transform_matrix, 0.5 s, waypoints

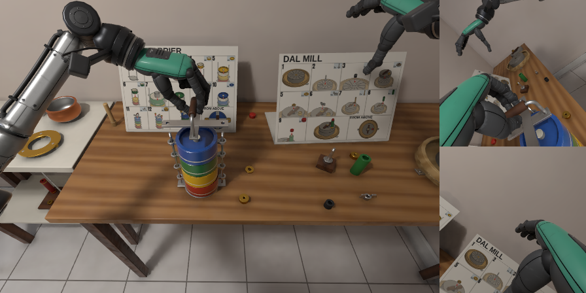R 578 -295 379, 56 10 -82, 81 14 57, 96, tips 15 -19 120, 21 113 120, 3 113 122, -12 114 118, -26 105 102. L 476 55 282, 0 -33 -94, 1 94 -33, 9, tips 14 -35 124, 23 -59 125, 6 -59 125, -10 -43 57, -22 -42 52. Base. Head 0 42. Camera 112 0 541, 70 0 -72, 0 -100 0
right matrix: -0.177 0.807 0.563 0.578 0.984 0.143 0.103 -0.295 0.003 0.573 -0.820 0.379; gripper: 0.096; thumb: 0.015 -0.019 0.120; index: 0.021 0.113 0.120; middle: 0.003 0.113 0.122; ring: -0.012 0.114 0.118; little: -0.026 0.105 0.102
left matrix: -1.000 0.010 0.004 0.476 0.008 0.943 -0.333 0.055 -0.007 -0.333 -0.943 0.282; gripper: 0.009; thumb: 0.014 -0.035 0.124; index: 0.023 -0.059 0.125; middle: 0.006 -0.059 0.125; ring: -0.010 -0.043 0.057; little: -0.022 -0.042 0.052
base: 0.000 0.000 0.000
head: 0.000 0.734

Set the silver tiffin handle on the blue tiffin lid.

right matrix: -0.173 0.815 0.554 0.578 0.985 0.144 0.096 -0.295 -0.001 0.562 -0.827 0.379; thumb: 0.016 -0.019 0.119; middle: 0.004 0.113 0.122; little: -0.028 0.107 0.100
left matrix: -1.000 0.014 0.002 0.475 0.012 0.943 -0.332 0.055 -0.007 -0.332 -0.943 0.269; gripper: 0.000; thumb: 0.015 -0.042 0.122; index: 0.023 -0.057 0.124; middle: 0.006 -0.055 0.123; little: -0.021 -0.041 0.052
